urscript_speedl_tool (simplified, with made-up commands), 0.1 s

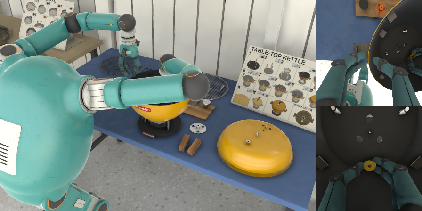R 37 868 1210, 1 100 0, 82 -1 57, 19, tips 0 -19 146, 12 17 147, -12 16 146. L -128 753 1341, 1 100 -1, 87 -1 -49, 14, tips 0 16 145, 12 -15 146, -12 -15 146. Base. Camera 987, 0 57 82, 100 1 0

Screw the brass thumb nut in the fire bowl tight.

right: speedl(in_tool([0.000, 0.000, 0.000, -0.04, -0.05, 2.05]), a=5)
right: rq_move(247)
right: set_thumb([0.000, 0.000, 0.000])
right: set_index([0.000, 0.000, 0.000])
right: set_middle([0.000, 0.000, 0.000])
left: speedl(in_tool([0.000, 0.000, 0.000, 0.00, 0.00, 0.00]), a=5)
left: rq_move(226)
left: set_thumb([0.000, 0.000, 0.000])
left: set_index([0.000, 0.000, 0.000])
left: set_middle([0.000, 0.000, 0.000])
set_base([0.000, 0.000, 0.00])
